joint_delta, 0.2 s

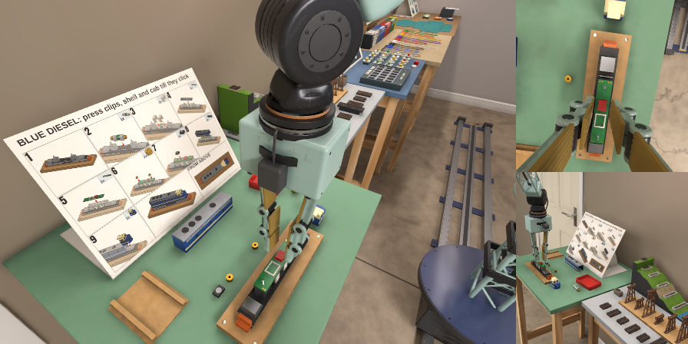R joints 41 57 78 0 46 -41, 740 -610 102, 0 0 -100, 0 100 0, 27. Torso joints 248. Camera 1024 -483 505, -66 -42 -62, -54 84 1

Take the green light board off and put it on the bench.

R500508500501491500499
